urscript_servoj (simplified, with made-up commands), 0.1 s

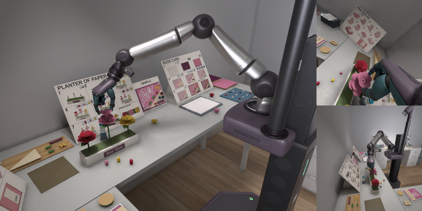R joints -22 52 34 65 1 38 -43, 506 501 210, -2 5 -100, 16 99 5, 24, tips 15 19 124, 15 72 126, 7 44 72, -10 40 64, -22 39 57. Torso joints 654. Base. Camera -281 906 645, 67 -60 -44, -68 -74 -2
servoj([-0.3837, 0.9032, 0.6020, 1.1339, 0.0233, 0.6696, -0.7582])
rq_move(191)
set_thumb([0.015, 0.019, 0.124])
set_index([0.015, 0.072, 0.126])
set_middle([0.007, 0.044, 0.072])
set_ring([-0.010, 0.040, 0.064])
set_little([-0.022, 0.039, 0.057])
set_torso([0.654])
set_base([0.000, 0.000, 0.0000])

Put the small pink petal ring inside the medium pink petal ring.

servoj([-0.3815, 0.9164, 0.6037, 1.1382, 0.0237, 0.6555, -0.7654])
rq_move(199)
set_thumb([0.015, 0.020, 0.125])
set_index([0.015, 0.070, 0.126])
set_little([-0.021, 0.039, 0.057])
